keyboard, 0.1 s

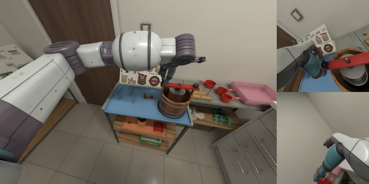R 670 113 124, -13 19 97, 94 -30 18, 119, tips 21 -14 152, 30 130 154, 6 130 155. L 158 339 469, -4 100 1, 14 2 -99, 19, tips 18 -31 153, 27 -83 155, 9 -56 87. Base. Head 10 43. Camera 586, 0 68 73, 100 0 0

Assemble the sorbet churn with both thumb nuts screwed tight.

L> x13 thumb 1 -8 -1 index 1 8 -1
